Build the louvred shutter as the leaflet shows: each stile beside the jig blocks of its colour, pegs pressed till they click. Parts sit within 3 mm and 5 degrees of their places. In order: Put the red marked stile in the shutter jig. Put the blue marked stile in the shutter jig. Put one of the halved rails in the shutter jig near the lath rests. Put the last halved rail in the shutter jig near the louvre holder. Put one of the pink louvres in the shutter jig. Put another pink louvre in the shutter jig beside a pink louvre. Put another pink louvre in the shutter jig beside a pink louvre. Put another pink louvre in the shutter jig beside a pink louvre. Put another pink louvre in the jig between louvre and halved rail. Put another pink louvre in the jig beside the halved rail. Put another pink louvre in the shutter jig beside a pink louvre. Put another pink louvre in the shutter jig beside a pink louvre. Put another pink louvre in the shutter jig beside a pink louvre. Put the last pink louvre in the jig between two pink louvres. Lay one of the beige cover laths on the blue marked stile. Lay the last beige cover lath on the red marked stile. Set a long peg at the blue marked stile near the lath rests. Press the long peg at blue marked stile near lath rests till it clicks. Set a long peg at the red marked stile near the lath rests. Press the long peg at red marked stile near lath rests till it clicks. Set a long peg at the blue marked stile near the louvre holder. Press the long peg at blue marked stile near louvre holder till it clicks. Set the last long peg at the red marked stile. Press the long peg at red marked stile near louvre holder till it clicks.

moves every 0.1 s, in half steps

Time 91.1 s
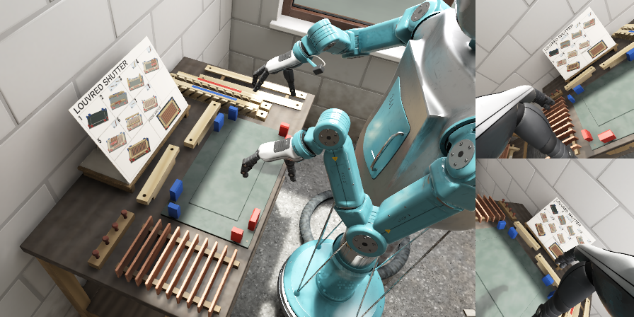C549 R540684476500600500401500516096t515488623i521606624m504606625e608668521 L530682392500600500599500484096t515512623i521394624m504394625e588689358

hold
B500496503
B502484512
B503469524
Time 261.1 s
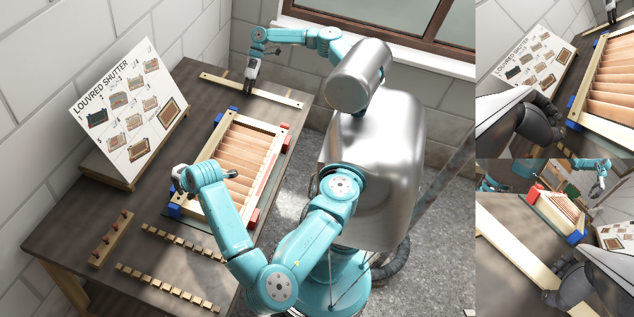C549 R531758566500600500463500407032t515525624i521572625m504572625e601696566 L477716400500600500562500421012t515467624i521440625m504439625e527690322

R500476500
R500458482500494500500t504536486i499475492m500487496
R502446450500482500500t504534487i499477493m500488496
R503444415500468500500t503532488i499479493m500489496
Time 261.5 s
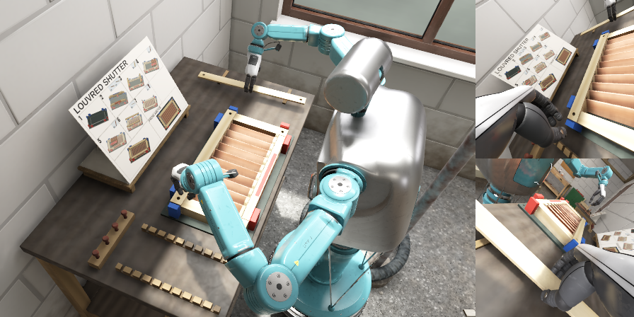C549 R531750562500600500468500405032t515525624i520571625m504572625e602694567 L477716400500600499562500421012t515467624i521440625m504439625e527690322

R506452390498458499500t503530490i500480494e492478498
R506460375498454499500t503528491i500481495m500490497
R506464370498452499500
R505466367498450499500t503527491i500482495m500491497
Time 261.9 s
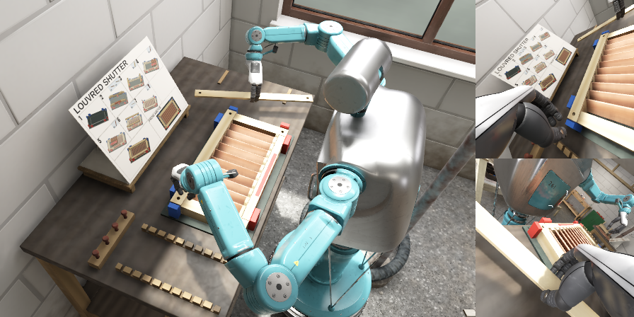C549 R532740534500600500503500400032t515524624i521571625m504572625e599690566 L477716400500600499562500421012t515467624i521440625m504439625e527691322

R505472367500450500500e445486481
R505478367500450500500e435484474
R508486367498450499500t503529490i499481494m500490497e423488466
R508492367499450497500e413496454
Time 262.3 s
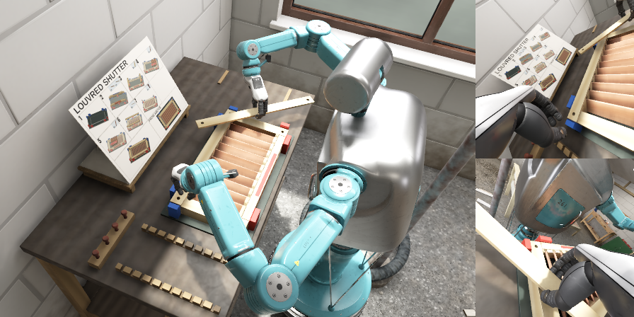C549 R534736506500600501538501408032t515524624i522571625m504572625e585687561 L477716400500600499562500421012t515467624i521440625m504439625e527690322

R505496367498450499500e408498443
R506498366498450499500e406498431
R506504366500450500500e405500420
R506506366500450500500e408502405
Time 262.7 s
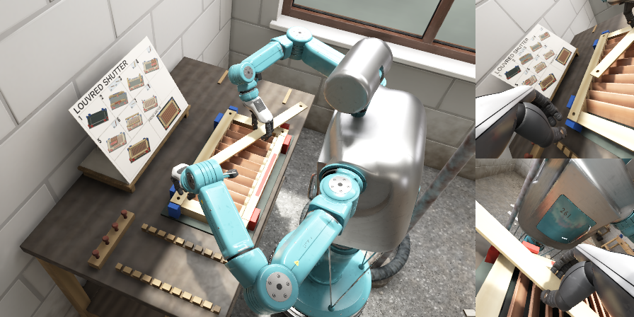C549 R535736482500600501565501424032t515524624i521571625m504572625e566687547 L477716400500600499562500421012t515467624i521440625m504439625e527690322

R506508366498450499500e414504393
R508508371497452501500e424506384
R507512377499456502500e437508382
R505510401499464502500e454506396
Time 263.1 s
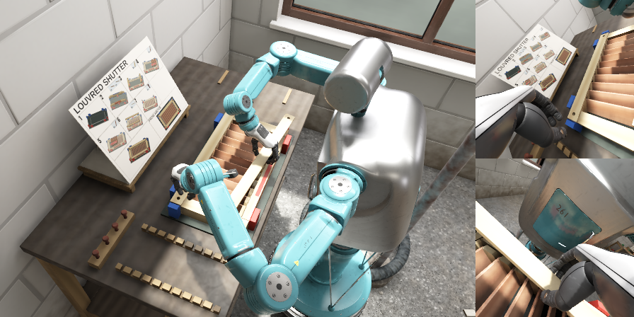C549 R536739453500600501589501454032t515524624i521571625m504572625e550688523 L477716400500600499562500421012t515467624i521440625m504439625e527690322

R504508431500474500500e473504425
R502504463500486500500
R501500485
hold
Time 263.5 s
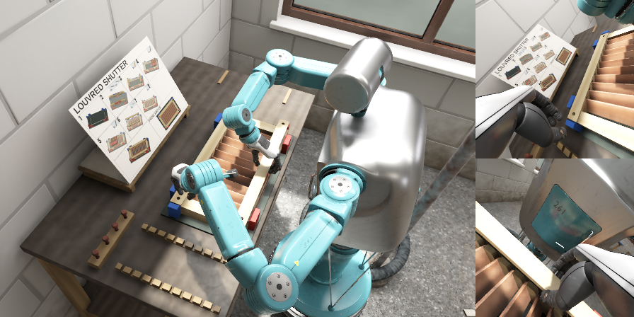C549 R537739446500600501593500463032t515524624i521571625m504572625e546688512 L477716400500600499562500421012t515467624i521440625m504439625e527690322

R500500500497500501500
R499500502
hold
R500500500
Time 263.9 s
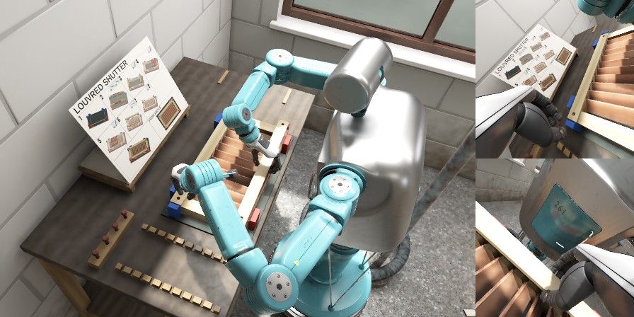C549 R536739446500600500593500463032t515524624i521571625m504572625e546689512 L477716400500600500562500421012t515467624i521440625m504439625e527690322

R500508500499500502500
R500514500498500504500
R502520501
R503522499
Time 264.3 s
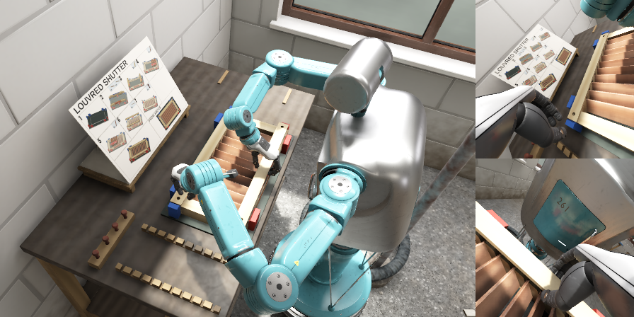C549 R537743446498600500593501463032t515524624i521571625m504572625e546690513 L477716400500600500562500421012t515467624i521440625m504439625e527690322

R503522499
R501516498
R503512499
R503508499
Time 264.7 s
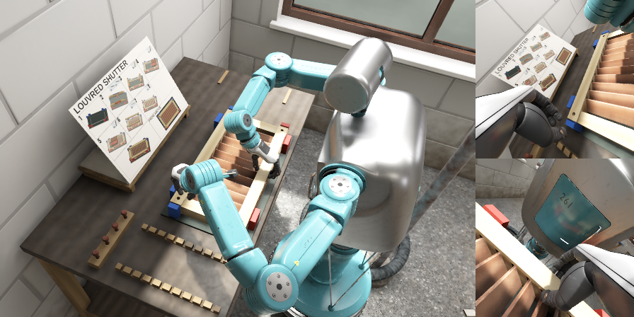C549 R537746445498600499593501463032t515524624i521571625m504572625e546692513 L477716400500600500562500421012t515467624i521440625m504439625e527690322

hold
Rt503530490m501490497
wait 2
Lt500501501i500497501
Lt500511503i499486503m500507494
Lt500526502i497470502m501518476
Lt500538499i496462498m502516461
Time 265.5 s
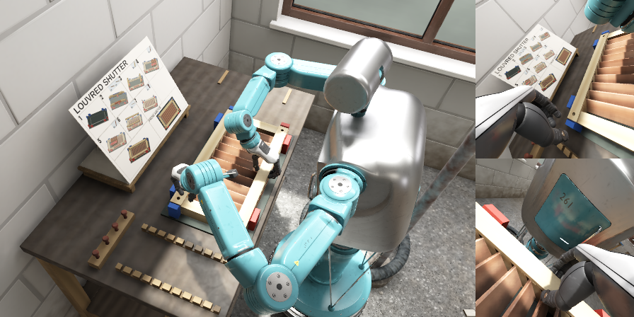C549 R537746445498600499593501463032t515524624i521571625m505572625e546693513 L477716400500600499562500421025t515477626i521426628m504448617e527690322

Lt500535497i495469496m502508460
Li496482496m501501476
Lm500501489
Lm500500495
